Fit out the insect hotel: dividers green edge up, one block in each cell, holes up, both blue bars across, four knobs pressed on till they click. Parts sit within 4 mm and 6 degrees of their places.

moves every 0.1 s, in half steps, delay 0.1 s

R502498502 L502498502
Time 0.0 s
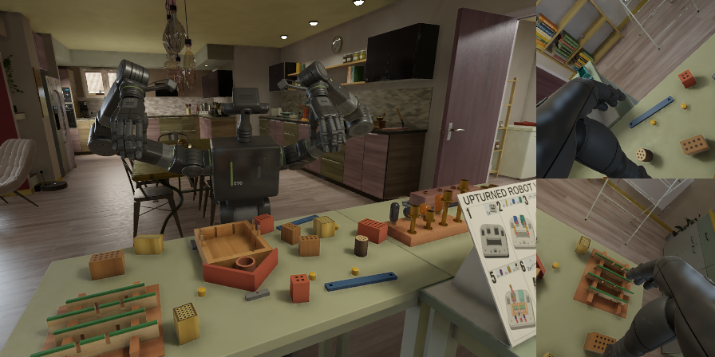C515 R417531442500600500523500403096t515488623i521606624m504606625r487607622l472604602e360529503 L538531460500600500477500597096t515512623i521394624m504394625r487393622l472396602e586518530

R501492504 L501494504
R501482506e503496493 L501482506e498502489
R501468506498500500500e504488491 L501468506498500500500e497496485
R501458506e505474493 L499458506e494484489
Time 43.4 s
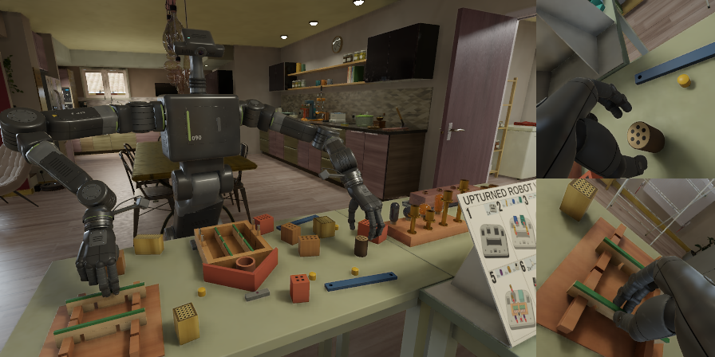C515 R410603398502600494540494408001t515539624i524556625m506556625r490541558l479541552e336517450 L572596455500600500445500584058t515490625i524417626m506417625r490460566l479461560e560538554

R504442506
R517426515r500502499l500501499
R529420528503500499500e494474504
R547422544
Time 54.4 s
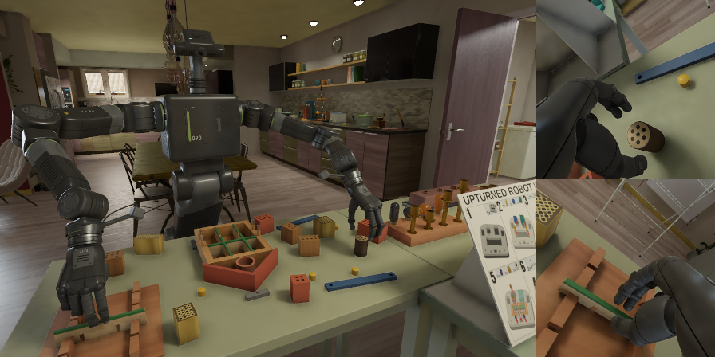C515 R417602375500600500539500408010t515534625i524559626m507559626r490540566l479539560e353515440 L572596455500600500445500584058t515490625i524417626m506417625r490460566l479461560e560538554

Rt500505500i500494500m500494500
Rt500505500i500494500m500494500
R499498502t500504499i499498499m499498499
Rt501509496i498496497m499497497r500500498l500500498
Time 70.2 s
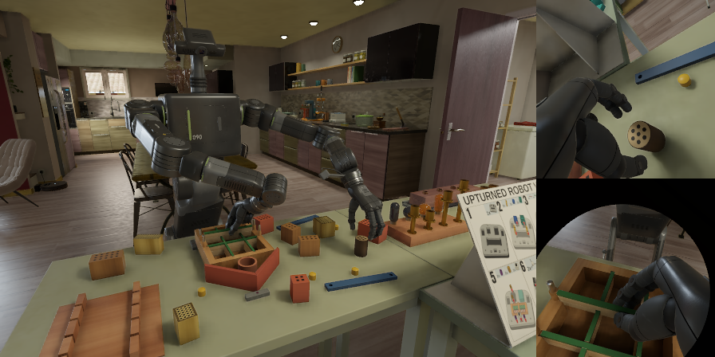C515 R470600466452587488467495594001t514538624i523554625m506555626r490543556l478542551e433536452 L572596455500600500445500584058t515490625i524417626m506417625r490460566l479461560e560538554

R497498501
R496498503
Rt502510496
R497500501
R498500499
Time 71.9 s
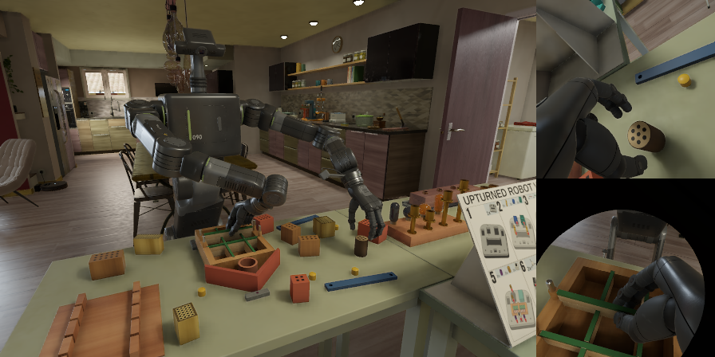C515 R470600466452587488467495594001t514538624i523554625m506555626r490543556l478542551e433537452 L572596455500600500445500584058t515490625i524417626m506417625r490460566l479461560e560538554

R496504503
R496506503
R497506501
R496508500
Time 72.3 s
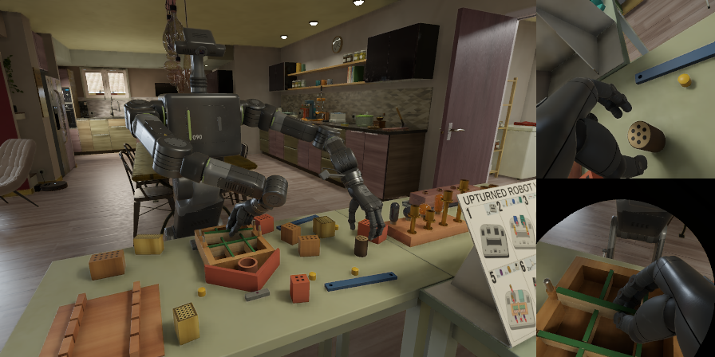C515 R470601466452587488467495594001t514538624i523554625m506555625r490543556l478542551e433537452 L572596455500600500445500584058t515490625i524417626m506417625r490460566l479461560e560538554

R497498501
hold
R497496501
hold
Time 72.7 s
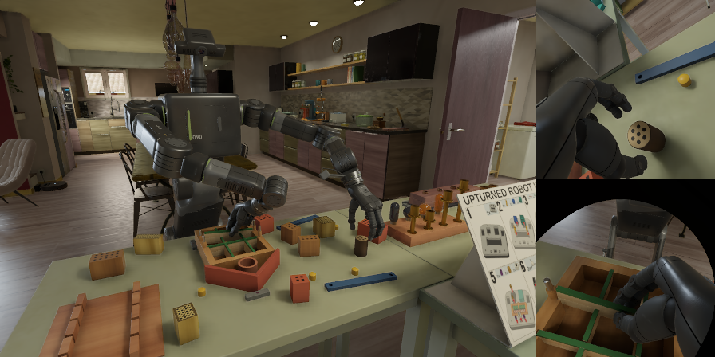C515 R470601466452587488467495594001t515538624i523554625m506555625r490543556l478542551e433537452 L572596455500600500445500584058t515490625i524417626m506417625r490460566l479461560e560538554

hold
hold
R496492500
R496484500t502510497m499493496
R497474501
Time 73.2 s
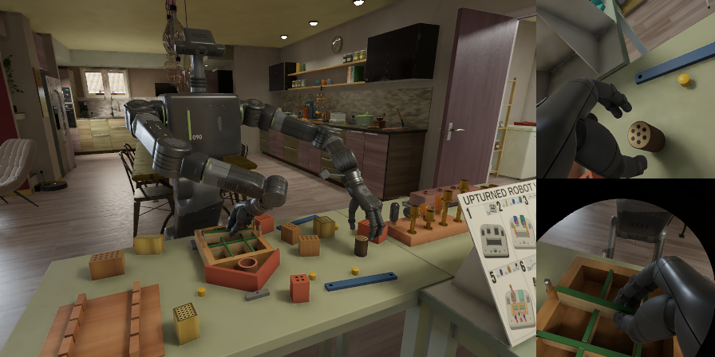C515 R470601466452587488467495594001t515538624i523554625m506555625r490543556l478542551e433537452 L572596455500600500445500584058t515490625i524417626m506417625r490460566l479461560e560538554

R497468501
R497466501
R497466501
R497472501
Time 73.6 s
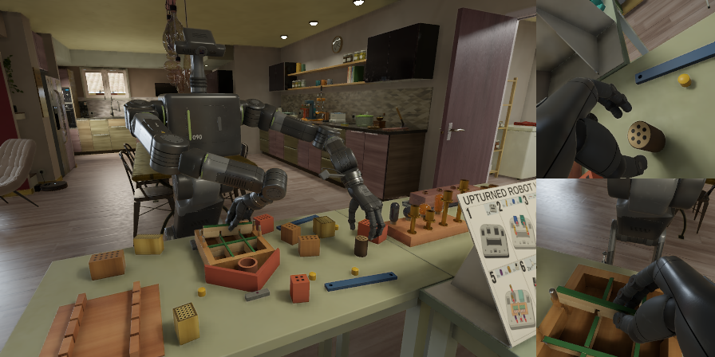C515 R470595466452587488467495594001t515538624i523554625m506554625r490543556l478542551e432534450 L572596455500600500445500584058t515490625i524417626m506417625r490460566l479461560e560538554

R497480501e502484496
R497490501e503486499
R497494501
hold
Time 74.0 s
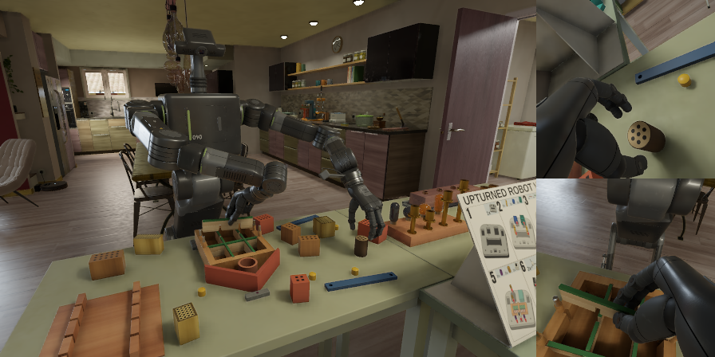C515 R470591466452587488467495594001t515538624i523554625m506554625r490543556l478542551e432531449 L572596455500600500445500584058t515490625i524417626m506417625r490460566l479461560e560538554

hold
R497502501501498498500
R497506501502496496500e502494501
R496510503501492494500m500495498e504490500
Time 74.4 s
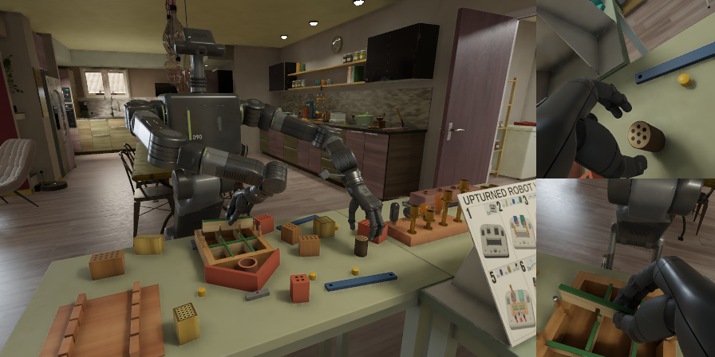C515 R470591466453587488466495594001t515538624i523554625m506554625r490543556l478542551e432531449 L572596455500600500445500584058t515490625i524417626m506417625r490460566l479461560e560538554

R496510503499488493500e504488500
R495510502501490494500e503494499
R496508500500492496500
hold
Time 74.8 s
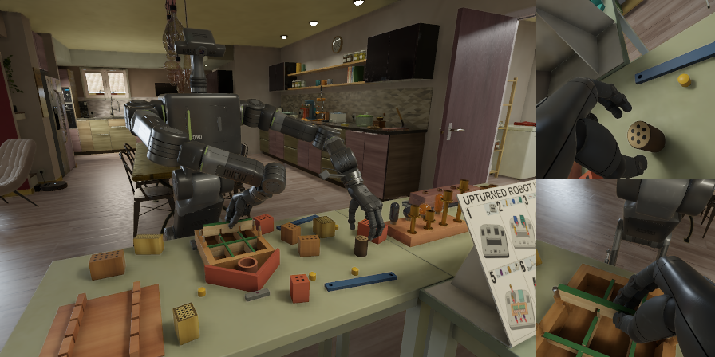C515 R470594466457589485460496591001t515538624i523554625m506554625r490543556l478542551e432529449 L572596455500600500445500584058t515490625i524417626m506417625r490460566l479461560e560538554

hold
R497498501501500498500
hold
hold
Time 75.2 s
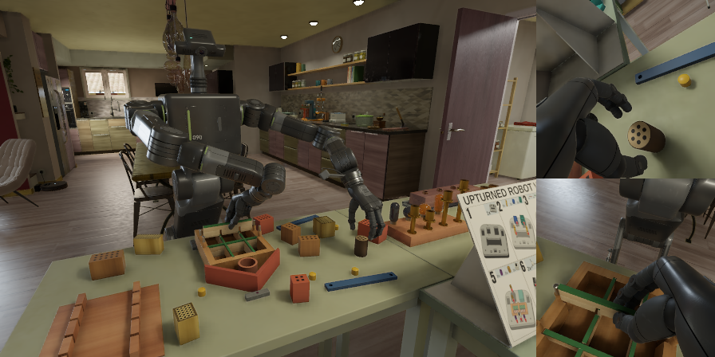C515 R470594466458590484458497591001t515538624i523554625m506554625r490543556l478542551e432529448 L572596455500600500445500584058t515490625i524417626m506417625r490460566l479461560e560538554

R497496501502504496500
R498496499503506495500
R498500499
R497506501501502498500
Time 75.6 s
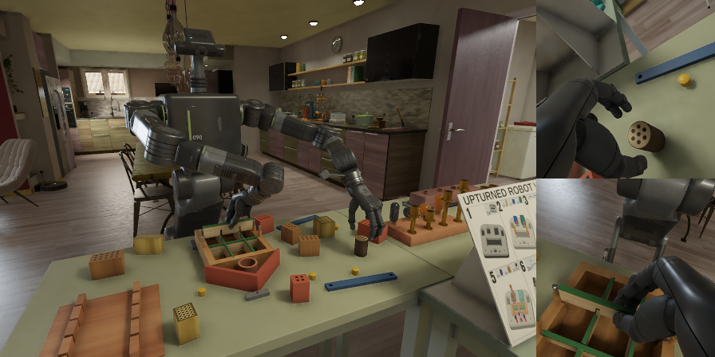C515 R470594466460591486461496592001t515538624i523554625m506554625r490543556l478542551e431529448 L572596455500600500445500584058t515490625i524417626m506417625r490460566l479461560e560538554

R496510503
R496510503
R496510503
R496510503t500510497i500496499m499494497
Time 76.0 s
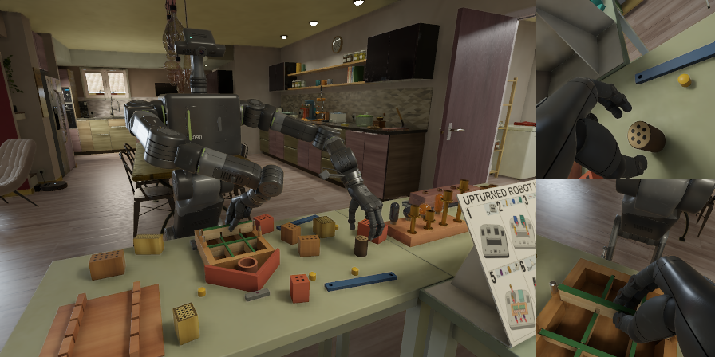C515 R470596466460591487461496592001t515538624i523554625m506554625r490543556l478542551e430530448 L572596455500600500445500584058t515490625i524417626m506417625r490460566l479461560e560538554

R496510503
R497508501
R497508501
R497510501
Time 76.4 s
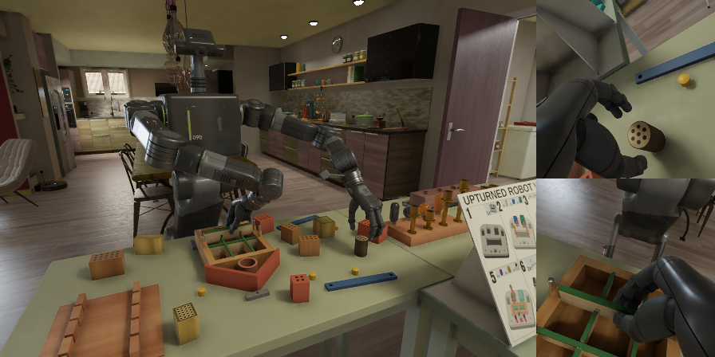C515 R470599466460591487461496592001t515538624i524554626m506554625r490543556l478542551e431531448 L572596455500600500445500584058t515490625i524417626m506417625r490460566l479461560e560538554

R497510501
R497510501
R497510501
R498508499
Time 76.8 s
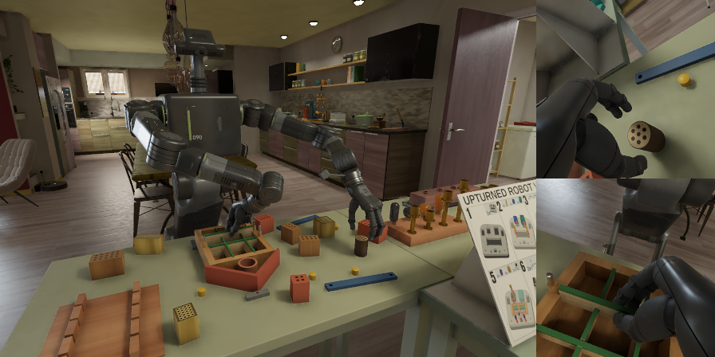C515 R470601466460591487461496592001t515538624i524554626m505554625r490543556l478542551e431532449 L572596455500600500445500584058t515490625i524417626m506417625r490460566l479461560e560538554

R498504499
hold
hold
hold
R497500501503500495500
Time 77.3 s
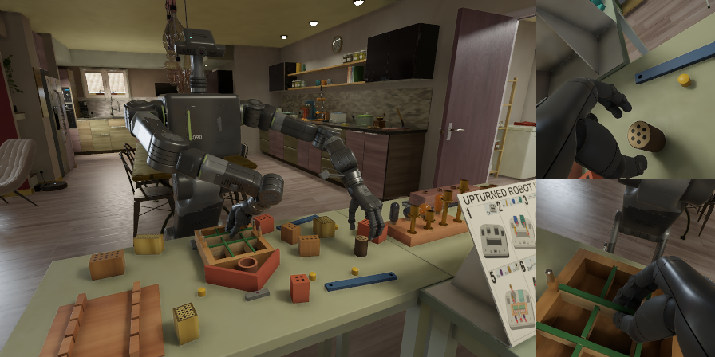C515 R470602466460591487461496592001t515538624i524554626m505554625r490543556l478542551e431533449 L572596455500600500445500584058t515490625i524417626m506417625r490460566l479461560e560538554

R496500500505500485500
R492502498509500478500
R492502498511500474500
R494504499513500475500
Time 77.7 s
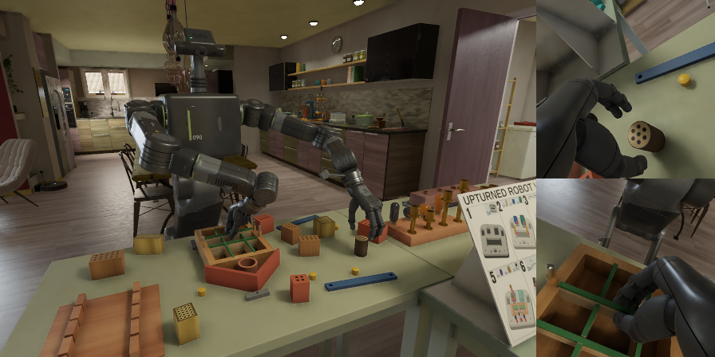C515 R470603466471595491460496592001t515538624i524554626m505554625r490543556l478542551e427533447 L572596455500600500445500584058t515490625i524417626m506417625r490460566l479461560e560538554

R494504499512500477500t501510497i499495498m500495497
R494504499512500477500
R494504499509500478500
R494504499506500483500
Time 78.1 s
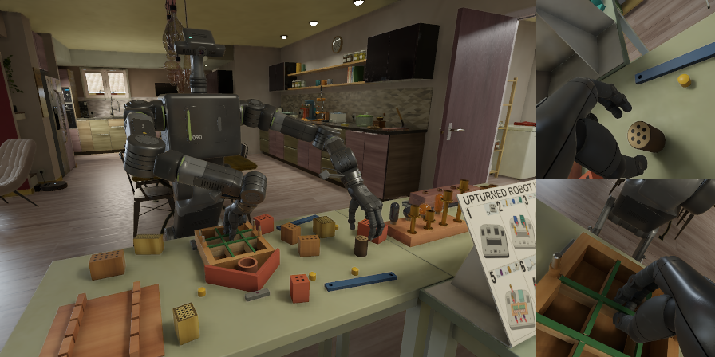C515 R470604466487599499460496591001t515538624i524554625m506554625r490543556l478542551e418534442 L572596455500600500445500584058t515490625i524417626m506417625r490460566l479461560e560538554

R496504500505500489500
hold
hold
Rt501508498i499497499m500497499 L497504501t500497500i500502500m500503500
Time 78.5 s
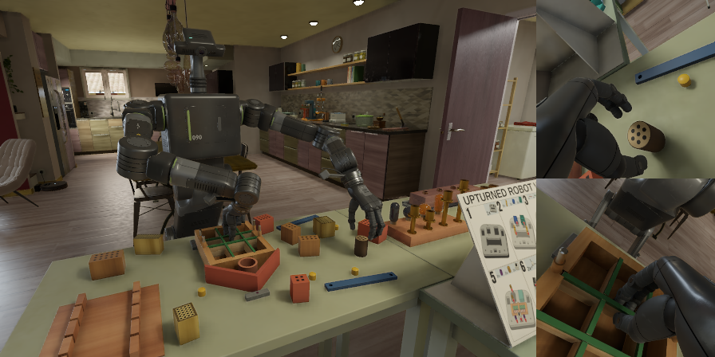C515 R470605466494600502460495591001t515537624i524554625m506554625r490543556l478542551e414535441 L572596455500600500445500584058t515490625i524417626m506417625r490460566l479461560e560538554

R497498501t500503499i500499499m500499499 L498512499t500495500i500505500m500505500
Rt500499500i500501500m500501500 L496522498m500505500
Rt500499500i500501500m500501500 L496524498t500496500i500505500m500505500
Rt500498500i500502500m500502500 L494522499t500496500i500505500m500505500
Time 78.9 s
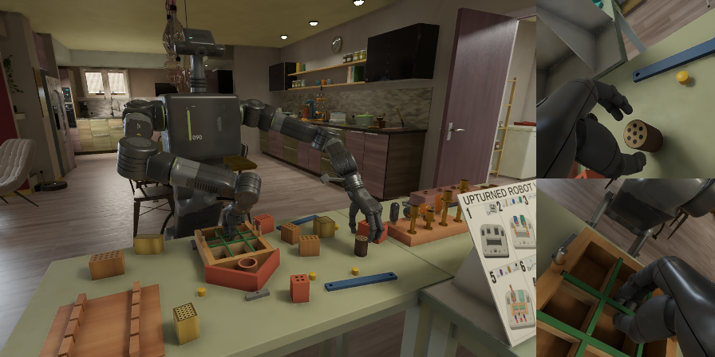C515 R470605466494600502460495591004t515536625i524555625m506555625r490543556l478542551e414535441 L572599455500600500445500584049t515486625i524421626m506422625r490460566l479461560e560539554

Rt500498500i500502500m500502500 L496516498t500496500i500506500m500505500
Rt500496500i500506500m500505500r500499501l500499501 Lt500496500i500506500m500505500
Rr500499502 Lt500496500i500506500m500505500
Rr500498506l500499504 L497498501t500496500i500506500m500505500
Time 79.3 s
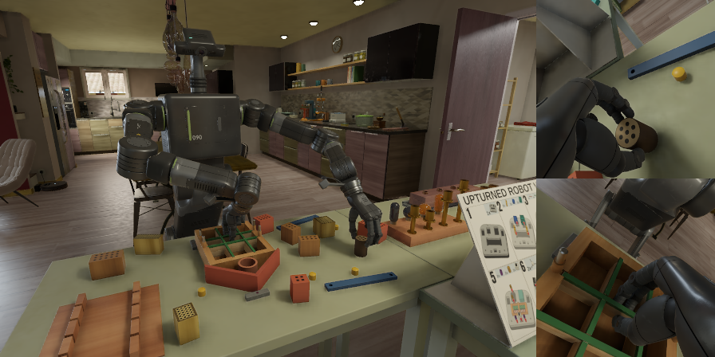C515 R470605466494600502460495591011t515533625i524559625m506559625r490542556l478541551e414535441 L572602454500600500445500584038t515481625i524428626m506428625r490460566l479461560e559541553

Rm500502500r500499504l501499503 Lt500495500i500506500m500505500
Rl501499506 Lt500499500i500502500m500501500
Rr500498503 Lt500494499i500503499m500502499r500500499
Rr500498503l500499504 Lt501488497i499505498m500504498r500500497l500500497
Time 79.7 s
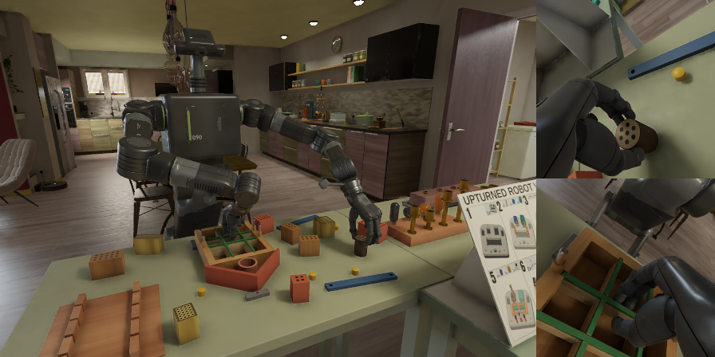C515 R470605466494600502460495591015t515532625i524561625m506562625r490541561l479540556e414535441 L572602454500600500445500584035t515481625i524431626m506431626r490460566l479461560e559541553

Rr500499503l500500502 Lt501485497i499507498m500506498l501500497
Lr500500497
Rr500501501 L497496501i499508498m500506498r500500497l501499497
Rr500501501 Lr500500497
